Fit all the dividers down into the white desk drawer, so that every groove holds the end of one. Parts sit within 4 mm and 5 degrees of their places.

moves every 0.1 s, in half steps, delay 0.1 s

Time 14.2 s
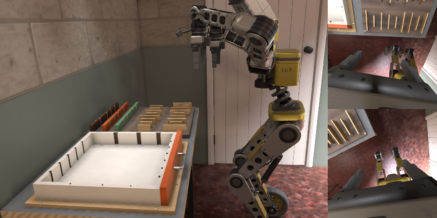C517 R566561625500600500534500594110e581518695 L535549550500600500534500594110e583513500

hold
R500494500 L500494500
R500480500e500482500 L500480500e500482500
R500464500e500464500 L500464500e500464500
R500454500e500454500 L500454500e500454500
R500454500e500454500 L500452500e502454501
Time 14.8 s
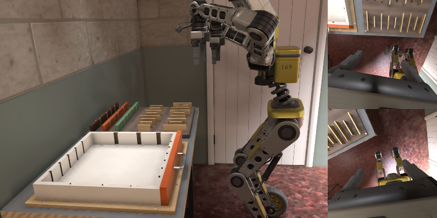C517 R566556625500600500534500594110e581514694 L535544550500600500534500594110e583509500

R500458500e500458500 L500458500e500458500
R500470500e499466502 L500472500e499466497
L500488500
hold
hold
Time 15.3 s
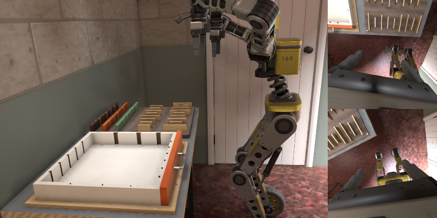C517 R566547625500600500534500594110e581505695 L535535550500600500534500594110e583500500

hold
hold
B500500501
B498500506
B495500515
B491500525
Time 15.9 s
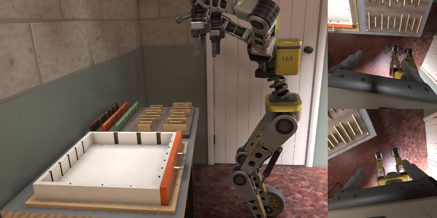C517 R566547624500600500533500594110e581505694 L536535549500600500533500594110e584500500

B488500535
L502500497 B486499544
R501500498 B483499552
B480499560
B478499566
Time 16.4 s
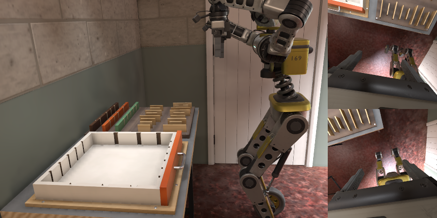C517 R572547611500600500518500598110e576505684 L555535532500600500518500598110e607500492

L503500499 B477498571
B475498575
B474498578
B474498579
B474498580
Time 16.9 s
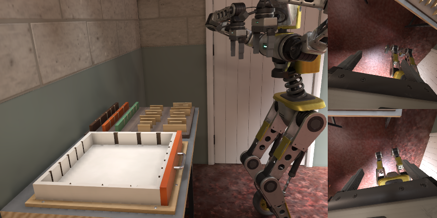C517 R587547591500600500490500599110e570505662 L593535510500600500490500599110e653500486

R500500500 B474498579
B475498576
B476499572
B478499567
B480499561
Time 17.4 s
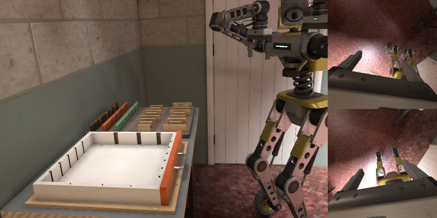C517 R608547575500600500462500592110e571505638 L636535500500600500461500592110e702500494

B482499554
B485499546
L497500501 B488499538
R497500501 B491500528
B494500518
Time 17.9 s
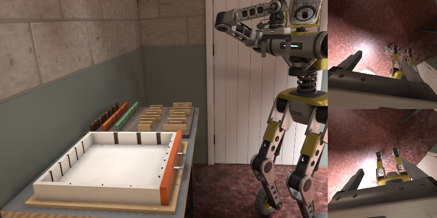C517 R623547569500600500446500584110e576505623 L664535500500600500445500584110e731500507

B498500508
R497500501 B504500505
R497500501 L496500500 B515500508
L497500498 B527500515
B539501522
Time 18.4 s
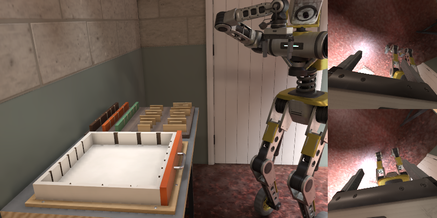C517 R623547567500600500443500582110e574505619 L667535499500600500443500582110e735500509

L499502497 B548502528
B555502532
B561502535
B564502537
B564502538
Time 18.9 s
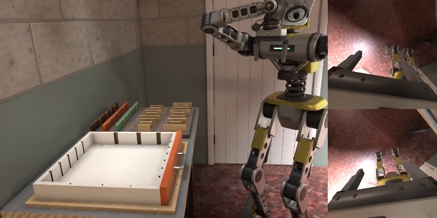C517 R605547542500600500433500574110e553505591 L657535479500600500433500574110e725500499

B562502536
B558502533
B551502530
R502500501 B542501525
B532500519
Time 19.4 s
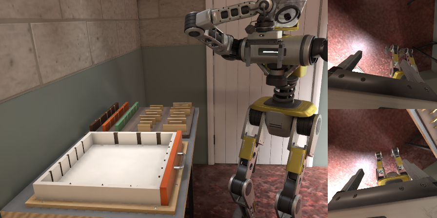C517 R590547513500600500424500565110e532505555 L649536458500600500424500565110e714500486

L501498503 B521500512
hold
B501500498
B501500491
B503500484
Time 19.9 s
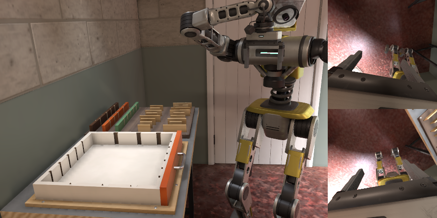C517 R587547507500600500423500563110e526505543 L647535453500600500423500563110e711500482

B505500476
L498500499 B507500469
R499500502 B508500463
B509500458
B510499452
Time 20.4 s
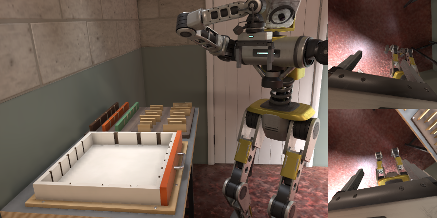C517 R580547509500600500429500570110e523505551 L634535449500600500429500570110e700500472

B511499445
L497500501 B512499440
B513500436
B513499431
B514499427
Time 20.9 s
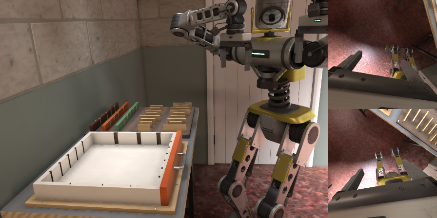C517 R562547516500600500448500585110e517505569 L601535445500600500448500585110e674499454

R499500502 B515499424
B515499422
B516499420
B516499418
B516499416
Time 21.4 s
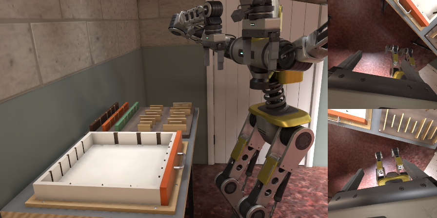C517 R544547531500600500475500597110e517505594 L561535452500600500475500597110e633499439

L499500502 B516498416
B517498417
B517499418
B516499419
L501500498 B515499421
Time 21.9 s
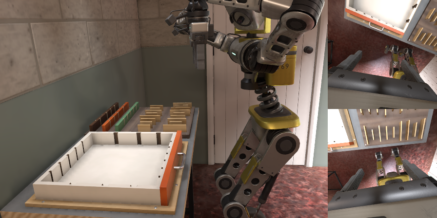C517 R531547550500600500504500600110e524505620 L525535469500600500504500600110e586499436

B515499424
B514499427
B514499430
B513499434
B512499440
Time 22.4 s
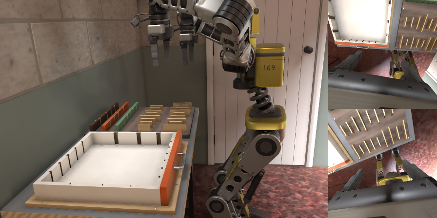C517 R525547573500600500534500594110e538505641 L493535499500600500534500594110e545499447

B511500445
B510500450
L501500498 B508500456
B507499462
B506500469
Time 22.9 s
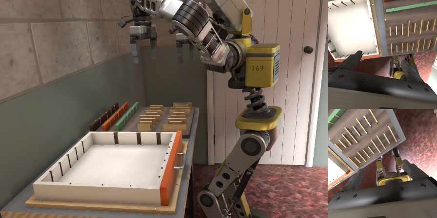C517 R524547588500600500552500586110e551505653 L479535521500600500552500586110e518499461

B505500476
B504500482
L501500498 B502500489
L501500498
R499500497
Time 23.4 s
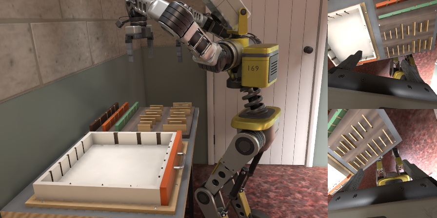C517 R525547594500600500558500582110e557505657 L475535530500600500558500582110e508500469

hold
hold
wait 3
L498502499
L496504495503500499500
L493508492505498498500
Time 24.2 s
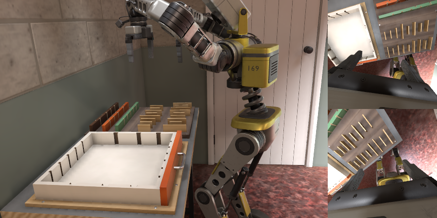C517 R525547594500600500558500582110e557505657 L475535530500600500558500582110e508500469

L491514488506498497500e502518488
L487520486508498498500e503522486
L484524487511498497500e499532481
L483532486512500495500e495540481
L482538488513502493500e492548482
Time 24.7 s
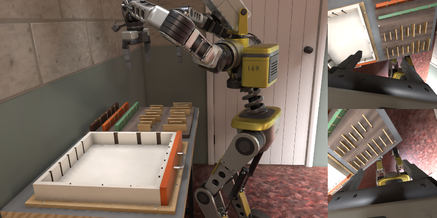C517 R525547594500600500558500582110e557505657 L472540527502600507556493582110e508506465

L481544494515504494500e491554483
L480550498515506494500
L480556507516508493500
L483560518516512493500e476564498
L486562529515516494500e469568506
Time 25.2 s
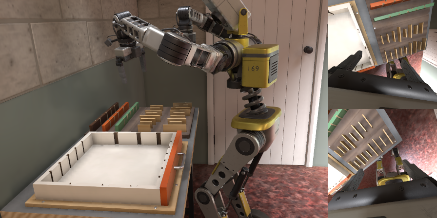C517 R525547594500600500558500582110e557505657 L467553526510597521559477577110e505521461

L488562542514520496500e464564515
L491562552511522497500e461560524
Re500500500 L497558563509526496500e456554533
L501554572507530499500e454546538
L504550580507534504500e448536551
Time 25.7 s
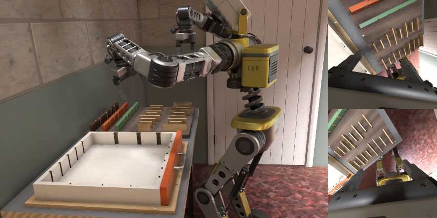C517 R524547594500600500558500582110e557505657 L464569537519594529571466562110e495538466

L508548580504536505500e451530555
L511538579501536507500e453520559
L514532577499538511500e455504560
L515528572497538514500e459496562
L512524564494536515500e462492564
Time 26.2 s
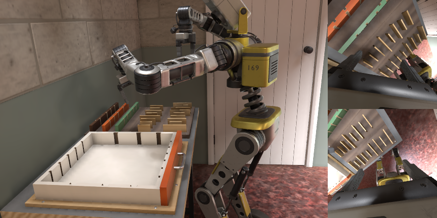C517 R524547594500600500558500582110e557505657 L467581559524594524589469532110e482545481

L512520557491534516500e468482558
L509518549491532516500e472478558
Re500500500 L506514542490530517500e478474552
L504510534492526518500e482470545
L501508528491524516500e490472538
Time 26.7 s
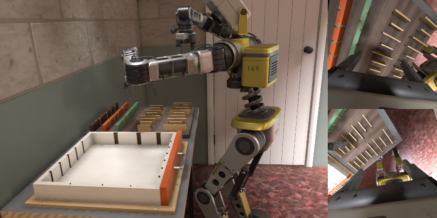C517 R524547594500600500558500582110e557505657 L470586574514598510599485503110e473540498

Re500500500 L500506521492520514500e489476535
L497504517492516514500e493478528
L496502511494512510500e495482525
L496500507496510507500e497486517
L498500503497506505500e499492511
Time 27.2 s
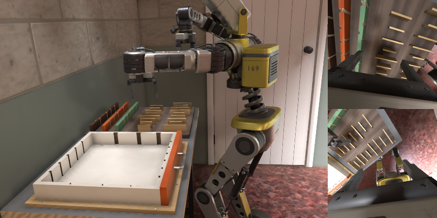C517 R525547594500600500558500582110e557505657 L469588580502600501599498486110e471534507

hold
L500500500
hold
hold
R505502512 L489506503500500500460
R511506529 L474516506500500500460
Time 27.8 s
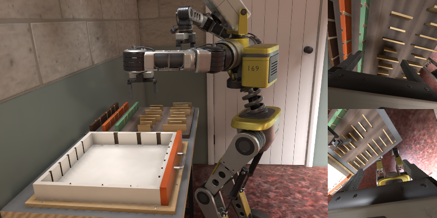C517 R524547594500600500558500582110e557505657 L469588580500600500599500484110e471533508

R523510554 L452528508500500500460
R532512570 L434538511500500500470
R538514580 L429546513
R540514584 L437548511
R543514583 L455540507e497510517
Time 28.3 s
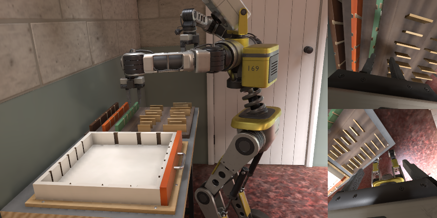C517 R531550609500600500558500582110e568510669 L455596583500600500599500484040e470537512

R546516583 L472528505
R546516581 L486512504
R547516579 L496504500
R551514577
R554514576e599526523
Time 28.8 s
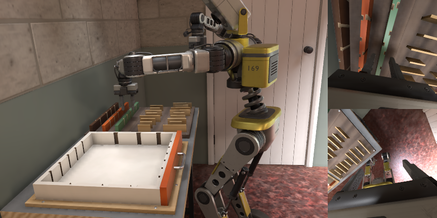C517 R544554631500600500558501582110e590519683 L448603584500600500599500484040e469539516

R554514576
R557516575
R558516573
R560514570
R562514569
